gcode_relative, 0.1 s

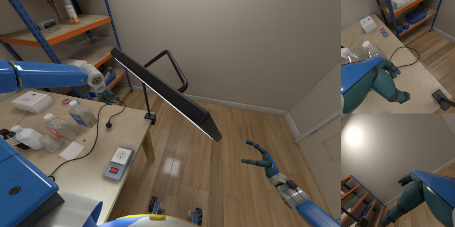R 476 -291 131, 37 93 -9, 93 -37 1, 96, tips 15 -12 123, 21 106 124, 4 106 125. L 590 447 220, 24 -43 -87, -10 -90 42, 58, tips 15 -11 125, 21 -84 126, 4 -83 125. Base. Camera 130 17 709, 66 14 -74, 21 -98 0

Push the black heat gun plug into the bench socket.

T2 G91 G1 X-6.2 Y4.5 Z-6.9 A2.6 B-0.2 C0.7 S57.4
